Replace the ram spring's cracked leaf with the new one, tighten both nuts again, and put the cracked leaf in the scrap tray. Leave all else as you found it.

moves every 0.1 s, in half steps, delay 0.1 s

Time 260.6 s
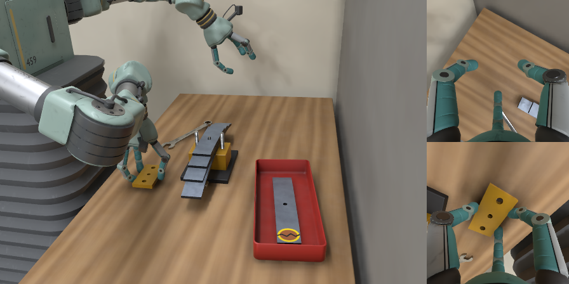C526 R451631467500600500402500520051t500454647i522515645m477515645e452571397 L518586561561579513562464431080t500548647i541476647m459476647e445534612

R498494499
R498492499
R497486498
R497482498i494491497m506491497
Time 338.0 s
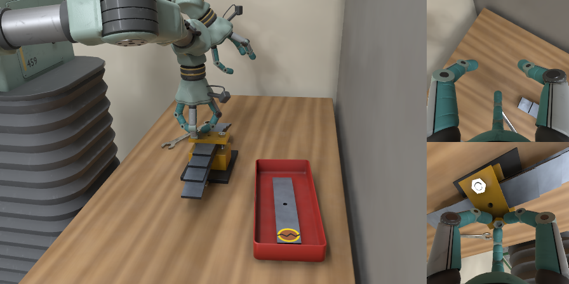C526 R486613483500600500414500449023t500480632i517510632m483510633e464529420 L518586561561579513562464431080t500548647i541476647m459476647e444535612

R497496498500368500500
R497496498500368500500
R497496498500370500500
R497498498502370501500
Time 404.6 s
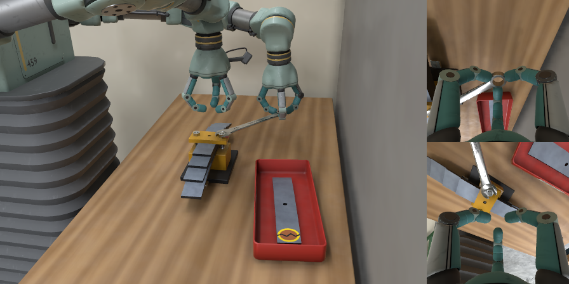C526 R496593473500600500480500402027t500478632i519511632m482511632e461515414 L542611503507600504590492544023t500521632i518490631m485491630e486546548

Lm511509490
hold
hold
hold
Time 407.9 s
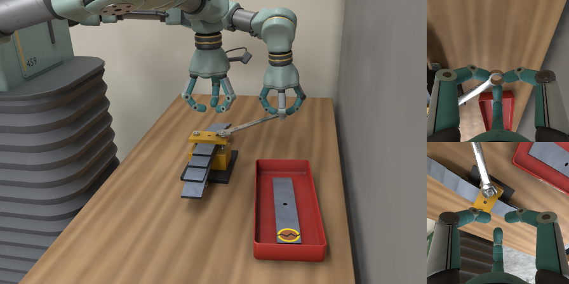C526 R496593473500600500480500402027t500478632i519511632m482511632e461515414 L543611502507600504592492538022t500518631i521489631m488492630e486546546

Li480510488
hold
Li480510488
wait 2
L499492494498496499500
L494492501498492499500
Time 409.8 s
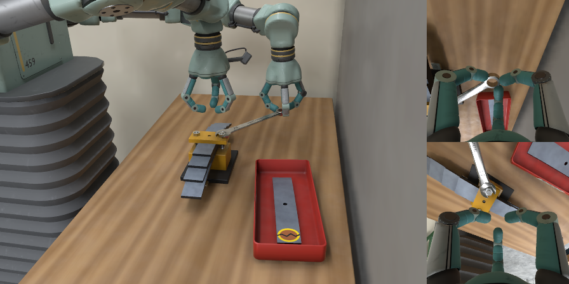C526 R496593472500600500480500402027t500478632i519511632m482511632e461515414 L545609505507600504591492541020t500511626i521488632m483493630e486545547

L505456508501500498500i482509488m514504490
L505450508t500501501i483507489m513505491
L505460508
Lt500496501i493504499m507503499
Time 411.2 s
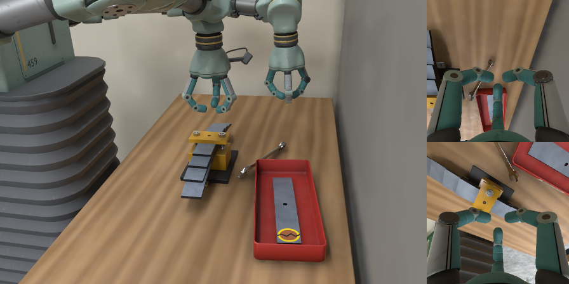C526 R496594472500600500480500402027t500478632i519511632m482511632e461515414 L546601506507600504591492541018t500517633i514492633m486492633e486540548

Lt500541517i537479517m463479517
Lt500552511i547473511m453473511
Lt500542503i541476502m458476502
Lt500527497
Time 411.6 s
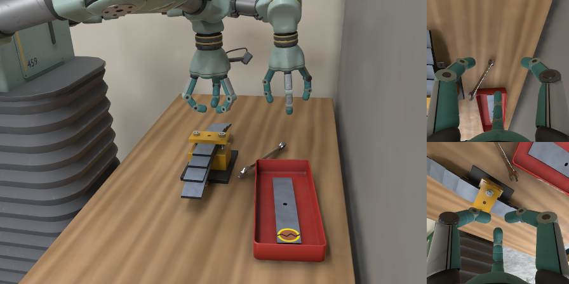C526 R496594472500600500480500402027t500478632i519511632m482511632e461515414 L546601506507600504591492541109t500563650i554469650m446469650e486540548

Lt500513497
hold
Lt500501499i500500499m500500499
L493496496500504500500t500487500i493504500m508504500
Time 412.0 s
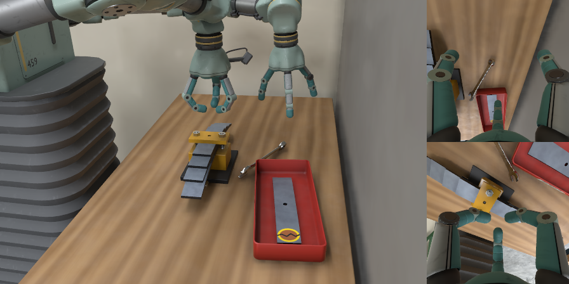C526 R496594472500600500480500402027t500478632i519511632m482511632e461515414 L546601506507600504591492541142t500582647i570460647m429459647e486540548

L491498492500510500500t500486500i490506500m510506500
L485500486502522501500i490506500m509505500
L480500480501530503500t500494499i491505499m508505499
L476502475502538504500t500496500i491505500m509505500
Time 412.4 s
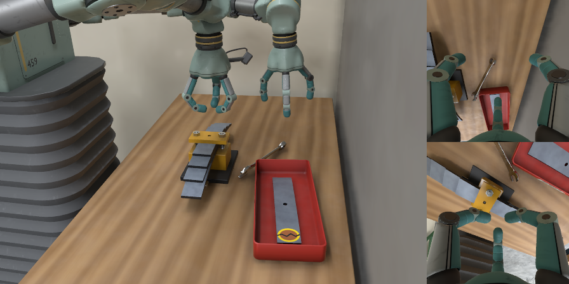C526 R496594472500600500480500402027t500478632i519511632m482511632e461515414 L545601505507600504594492534121t500568647i559466647m440465647e486540548

L474502471501544506500t500495500i490506500m509505500
L472502470501546506500t500494500i490506500m510506500
L473502468499546504500t500493500i490506500m509505500
L472502470501546503500t500492500i490506500m509505500
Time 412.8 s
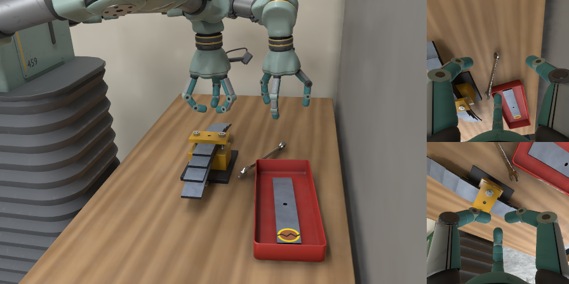C526 R496594472500600500480500402027t500478632i519511632m482511632e461515414 L541602500505600503600495508099t500561647i548473647m451472647e486539547

L472504470501546503500t500492500i490506500m510506500
L472504470499548504500t500492500i490506500m510506500
L472504470499546504500t500492500i490506500m510506500
L472504470499546504500t500491500i489506500m511506500
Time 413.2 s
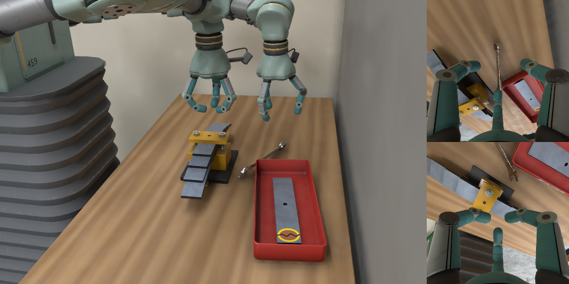C526 R496594472500600500480500402027t500478632i519511632m482511632e461515414 L537603494503600501598497479075t500551647i536479647m462478647e486539545

L474504471499544502500t500488500i491505500m511506500
L475506472498542503500t500488500i495503500m505503500
L478510476498536503500t500488500i497502500m505503500
L480514480501530503500t500499500i497502499m503502499
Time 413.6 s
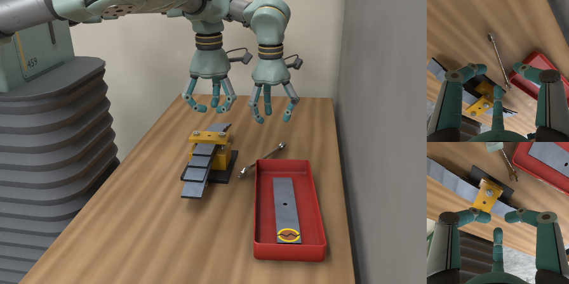C526 R496594472500600500480500402027t500478632i519511632m482511632e461515414 L533605489501600500589499454051t500537647i527485647m472484647e487539544

L484520485499524502500t500494498i489506496m512507496
L487524487500518500500t500495500i499500500m501501500
L490528493500512500500t500493499i495503499m506503498
L493532496500506500500t500488497i489506496m511506495
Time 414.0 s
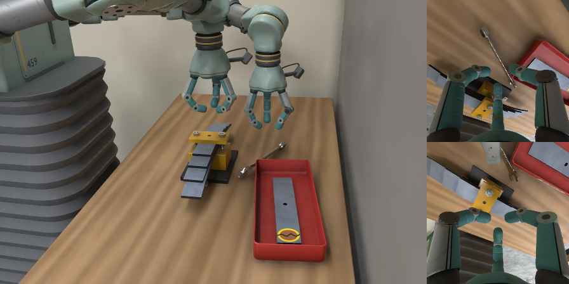C526 R496594472500600500480500402027t500478632i519511632m482511632e461515414 L530609487500600500581500441037t500531646i521488645m479488646e487541542

L497534498t500499500i501500500m499500500
L497534498i507496502m493496502
L496530499t500505502
L497520501
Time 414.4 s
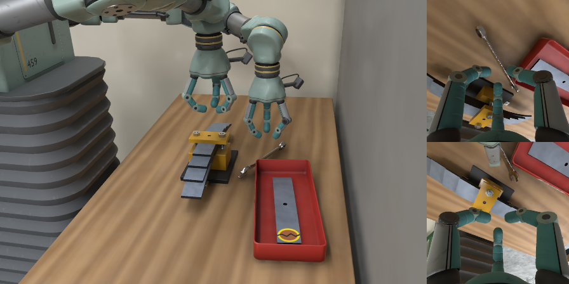C526 R496594472500600500480500402027t500478632i519511632m482511632e461515414 L530615486500600500580500440036t500528646i521488646m479488645e487545541

hold
hold
hold
L497508498
L497518498
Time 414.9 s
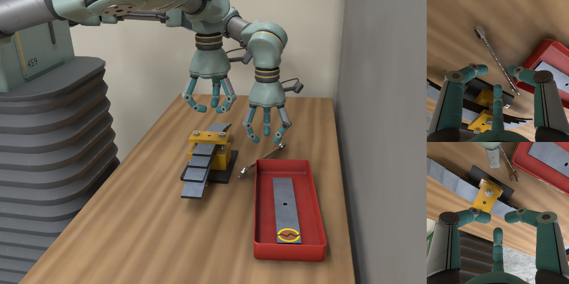C526 R496594472500600500480500402027t500478632i519511632m482511632e461515414 L530618486500600500580500440042t500529646i525486646m475486646e486547541

L497520498
hold
L497500501
hold
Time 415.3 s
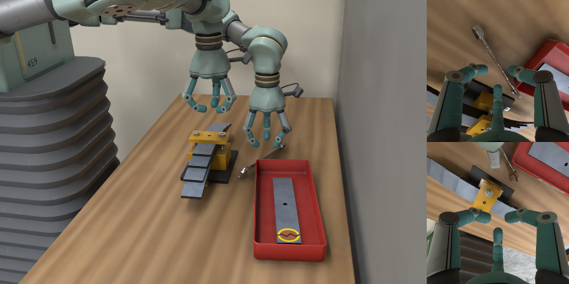C526 R496594472500600500480500402027t500478632i519511632m482511632e461515414 L530621486500600500580500440042t500529646i525486647m475486646e486549541

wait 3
L497498501
hold
hold
R489498498
R479498499
R469496496 L496496499
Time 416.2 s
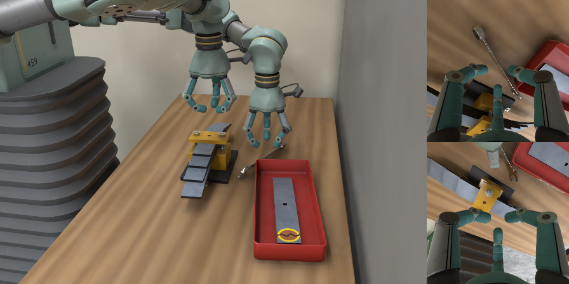C526 R496594472500600500480500402027t500478632i519511632m482511632e461515414 L530621487500600500580500440042t500529646i525486647m475486646e486549541

R464496496 L496498499
R460496495 L496504499
R460498495 L498514499
R466498497 L498528499
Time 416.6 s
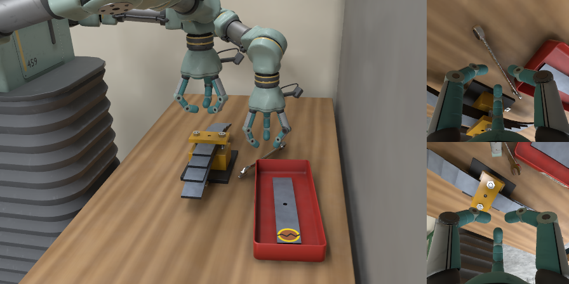C526 R491593472500600500480500402027t500478632i519511632m482511632e460514411 L530621487500600500580500440042t500529646i525486647m475486646e486549541

R473498497 L498538499
L497540498
L496534499
L497524501502500501500
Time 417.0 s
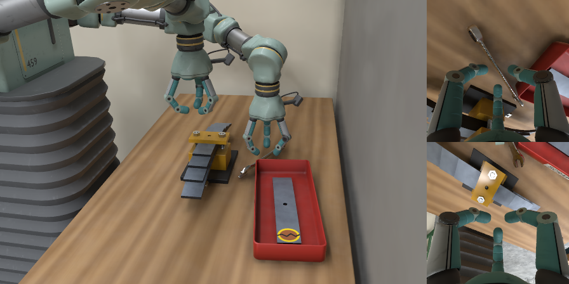C526 R486594471500600500480500402027t500478632i519511632m482511632e459513410 L530627486500600500580500440042t500529646i525486647m475486646e486553540

L497514501
hold
hold
hold
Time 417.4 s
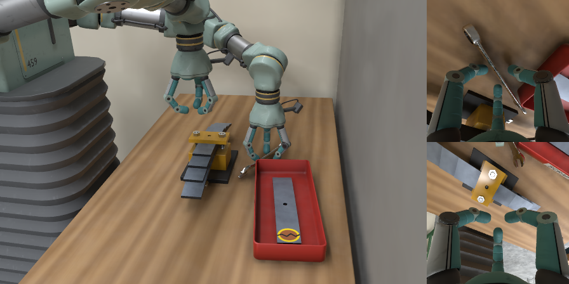C526 R486594471500600500480500402027t500478632i519511632m482511632e459513409 L530631487499600500580501440042t500529646i525486647m475486646e485555538

Lt500497500i497502500m503502500
Lt500496500i496502500
Lt500496500i496502500m503502500
Lt500496500i496502500m503502500
Lt500496500i496502500m503502500
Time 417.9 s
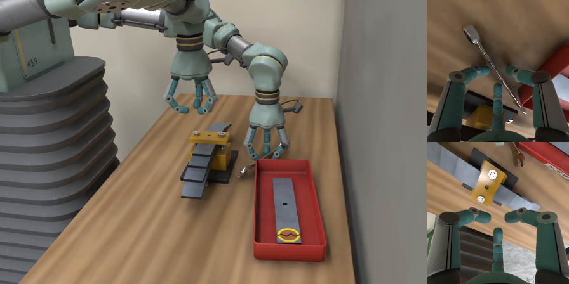C526 R486594471500600500480500402027t500478632i519511632m482511632e459513410 L530631487499600500580501440034t500525646i521488647m478487646e485555538

Lt500496500i496502500m503502500
Lt500496500i496503500m503502500
Lt500496500i496503500m503502500
Lt500496500i496503500m503502500
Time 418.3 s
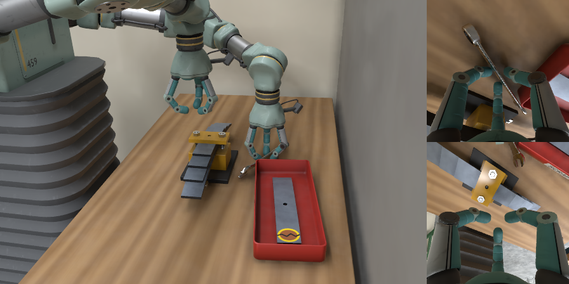C526 R486594471500600500480500402027t500478632i519511632m482511632e459513410 L530631487499600500580501440025t500520646i517490647m481490646e485555538

Lt500496500i495502500m504502500
Lt500496501i495503500
Lt500496500i495503499m504502500
Lt500495500i495503499m504502500
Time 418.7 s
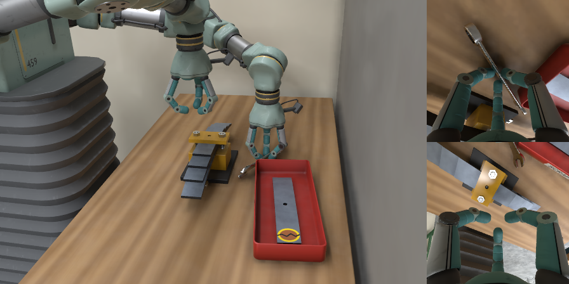C526 R486594471500600500480500402027t500478632i519511632m482511632e459513410 L530631487499600500580501440015t500515647i512493647m485492646e485555538

Lt500499500i495503500
Lm504502500
Li501500500m504503500
Lm504503500
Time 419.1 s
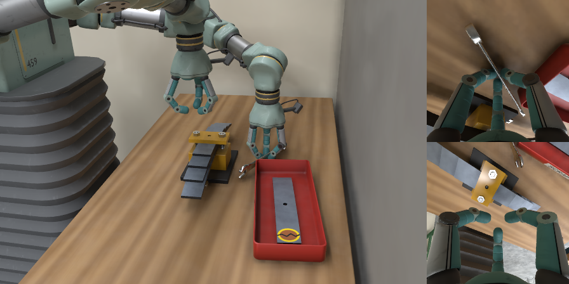C526 R486594471500600500480500402027t500478632i519511632m482511632e459513410 L530631487499600500580501440009t500514647i508494647m489493647e485555538

Lm504503500
Lm505503500
Lm505504499
Lt500494497i494504497m505504496
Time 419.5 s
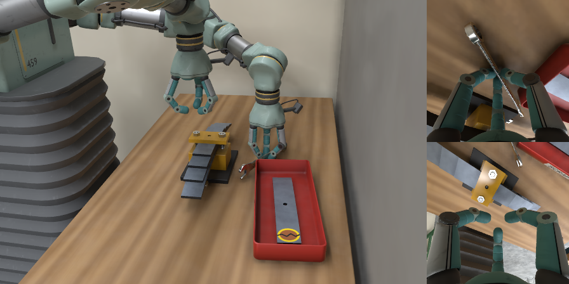C526 R486594471500600500480500402027t500478632i519511632m482511632e459513410 L530631487499600500580501440008t500514647i510494647m493495648e485555538

Lt500488494i486508492m512508491
Lt500482490i480512486m519512485
Lt500482490i481511486m519512485
Lt500483491
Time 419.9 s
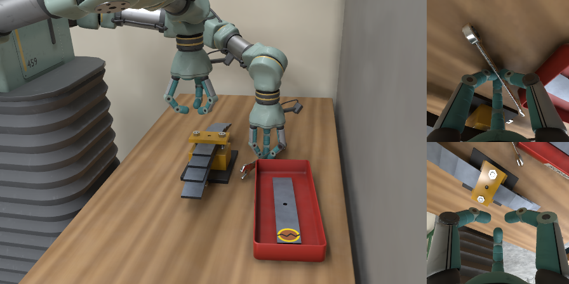C526 R486594471500600500480500402027t500478632i519511632m482511632e459513410 L530632487499600500580501440001t500512646i506496645m495496646e485555538

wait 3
L499494504499500497500
L502492511
L505490522498498496500
L504490531495496492500
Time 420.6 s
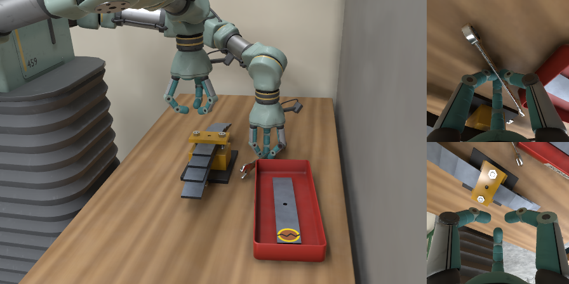C526 R486594471500600500480500402027t500478632i519511632m482511632e459513410 L531631487500600500580500440001t500512646i506496645m495496646e485555539

L504492541492494490500
L504494548492494487500
L505496551492492487500
L504496548491492485500
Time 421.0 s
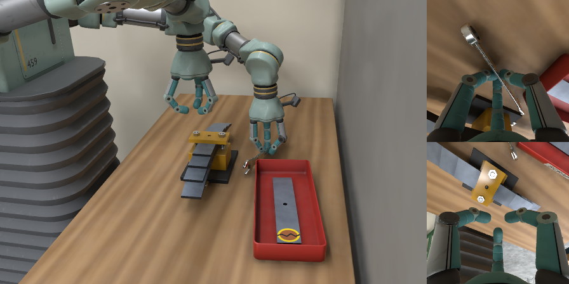C526 R486594471500600500480500402027t500478632i519511632m482511632e459513410 L532630494506600497581493442001t500512646i506496645m495496646e484555549

L503496540490490482500
L501498532490490479500e479524558
L499498521488490478500
L499498516488488475500
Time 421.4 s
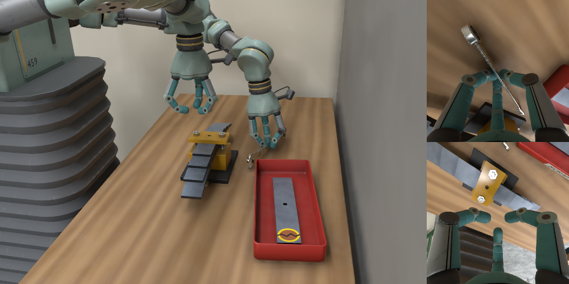C526 R486594471500600500480500402027t500478632i519511632m482511632e459513409 L533630501516598492583482448001t500512646i506496645m495496646e481557561

L498498513488488475500
L498498513487488472500
L498498513486490474500
L496498514486490474500
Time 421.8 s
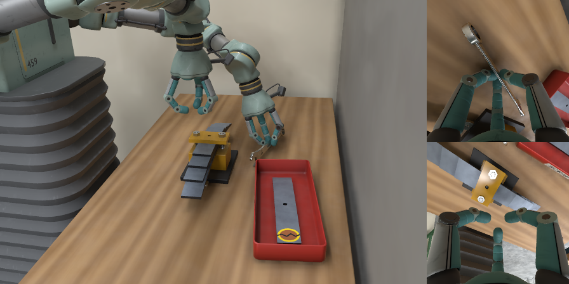C526 R486594471500600500480500402027t500478632i519511632m482511632e459513409 L534631504532594486583465456001t500512646i506496645m495496646e477561570

L497498512486490477500
L497498512486490477500
L498500511489492481500
L499498509489494483500
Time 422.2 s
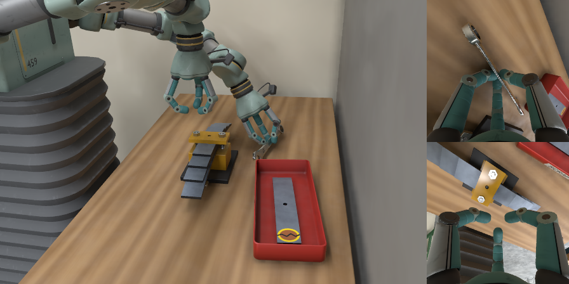C526 R486594471500600500480500402027t500478632i519511632m482511632e459513409 L534631507547586481579450464001t500512646i506496645m495496646e472565577

L498498506493496488500
L498498503495496492500
hold
hold
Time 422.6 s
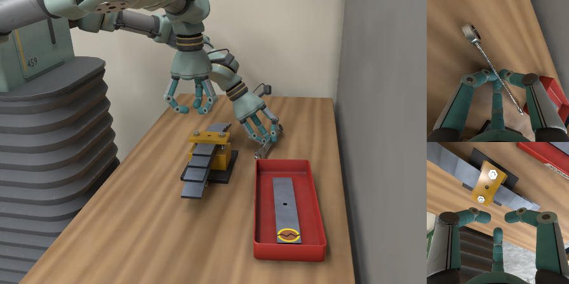C526 R486594471500600500480500402027t500478632i519511632m482511632e459513409 L535631508554581478575442469001t500512646i506496645m495496646e469568581

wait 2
L497498498
L497502498
L497504498
L496504499
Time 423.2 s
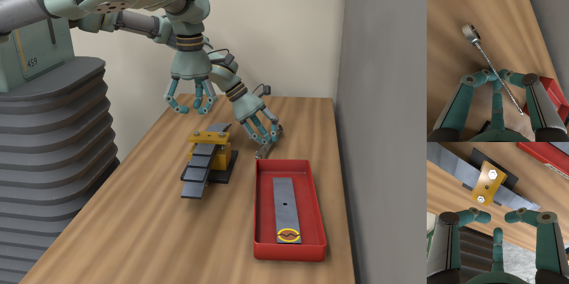C526 R486594471500600500480500402027t500478632i519511632m482511632e459513409 L535631508555581478575441470001t500512646i506496645m495496646e468569580

L497504498
L498504499
L498502499
L496496499
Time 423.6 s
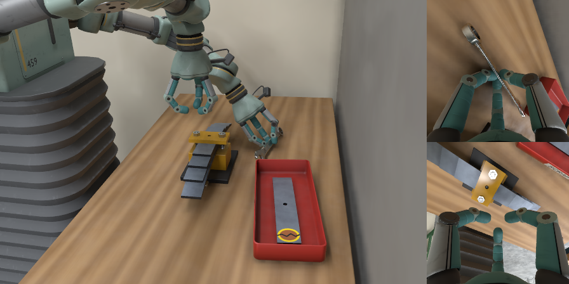C526 R486594471500600500480500402027t500478632i519511632m482511632e459513409 L535633508555581478575441470001t500512646i506496645m495496646e468570580

hold
hold
L498496499
hold
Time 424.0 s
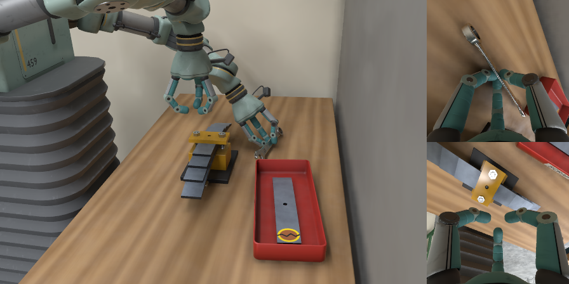C526 R486594471500600500480500402027t500478632i519511632m482511632e459514409 L535633508555581478575441470001t500512646i506496645m495496646e468570580

hold
Lt500490495i489507493m512508492
L496494499t500498499i498501499m502501499
L493494500t500501500i501499500m499499500
L492492502t500502500i502499500m498499500
Lt500503499i503499499m497499499
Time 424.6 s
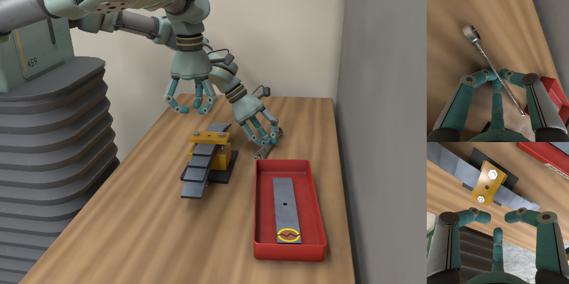C526 R486594471500600500480500402027t500478632i519511632m482511632e459514409 L535632508555581478575441470004t500513647i507495645m494495646e468569581

L493492500t500506500i506497500m492496500
L493492500t500515500i516492501m482491500
L493492500t500517500i519490501m475488499
L493494500t500512500i515492501m483492500
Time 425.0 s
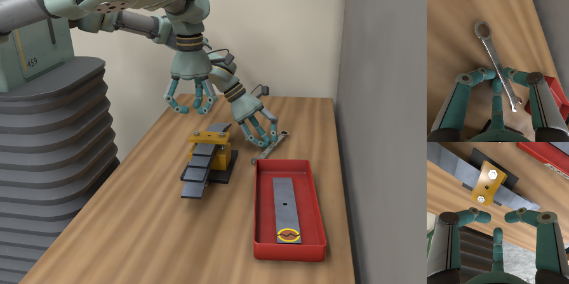C526 R486594471500600500480500402027t500478632i519511632m482511632e459513409 L534632508555581478575441470020t500521647i514491645m486491646e468569581

L493494500m489494501
L492496502i506497501m495496501
L493496503i504497501m496497501
L493496500i504497501m497497501
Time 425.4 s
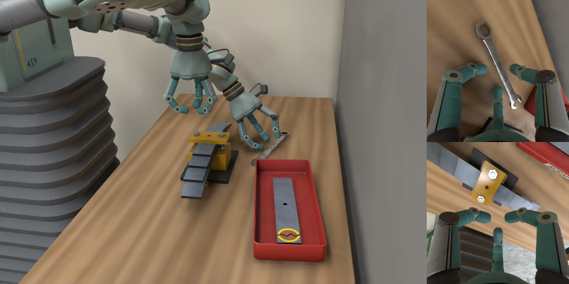C526 R486594471500600500480500402027t500478632i519511632m482511632e459513409 L533631509555581478575441470049t500532647i528485646m470484646e468569582

L493494500
L493494500m499498501
L493492500i501498501m500498501
L496486499m501499501
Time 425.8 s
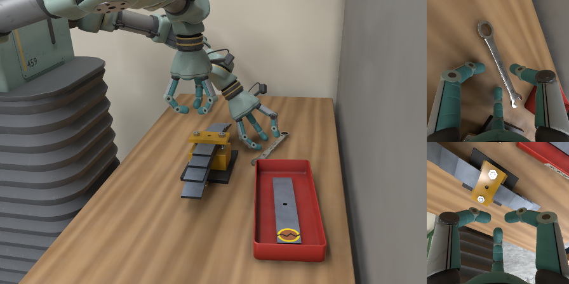C526 R486594471500600500480500402027t500478632i519511632m482511632e459514409 L532630509555581478575441470053t500533647i530483647m468482646e467568583

L496478499i499500500m502499501
L498466499500498500500i498501500m503502500
L499460502499496502500i498502499
L504462505493484510500
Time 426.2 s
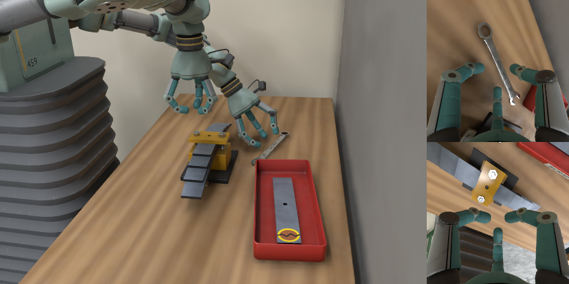C526 R486594471500600500480500402027t500478632i519511632m482511632e459514409 L532628509555581478575441470053t500533647i530482647m470481647e467567583

L507470512490472520500
L511482517484456528500
L513488520484446532500
L515492521483440534500
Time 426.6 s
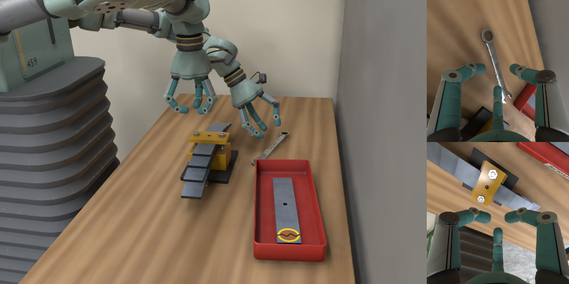C526 R486594471500600500480500402027t500478632i519511632m482511632e459513409 L533623511550585481584448485051t500533647i529484646m471483647e469564583

L516492520485438533500
L515494521488438533500
L515494521492436531500
L516492523493436529500
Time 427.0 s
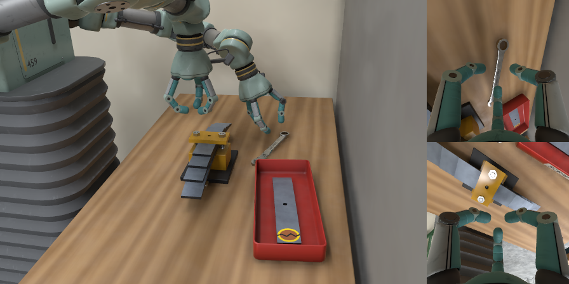C526 R486594471500600500480500402027t500478632i519511632m482511632e459513409 L536622516537592489591466523050t500533647i529484646m471483647e472563578

L516492523494434527500
L516494523497434527500
L515494521499434523500
L513492520502436523500
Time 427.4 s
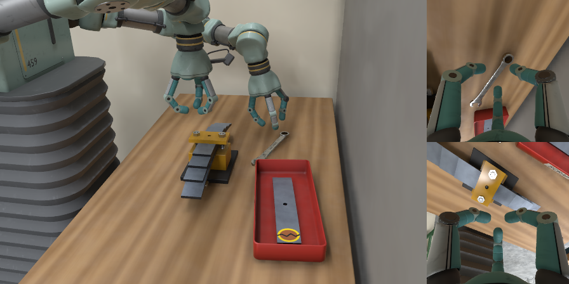C526 R486594471500600500480500402027t500478632i519511632m482511632e459513409 L539622520522597497579484560050t500533647i529484646m471483647e476561572

L511494519504440519500
L511494517506448516500
L510494514506456513500
L505494510505466510500
